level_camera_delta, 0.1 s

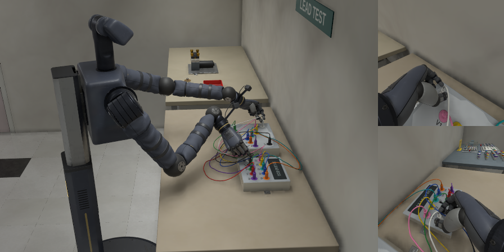R 234 920 1653, 62 78 8, 12 1 -99, 8, tips 15 31 124, 15 64 125, 6 44 75, -10 40 66, -21 39 60. L 344 919 1996, 52 78 -35, -56 0 -83, 7, tips 15 -31 124, 16 -62 125, 6 -44 71, -10 -40 64, -22 -39 58. Base. Camera 1008, -1 43 90, 100 2 0

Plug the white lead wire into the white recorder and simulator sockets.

R500500500500500500499t500502500i500498501m500500500r500500500l501500499 L500500500500500500499t500497500i499501500m500501502r500500502l501500502 B500500500
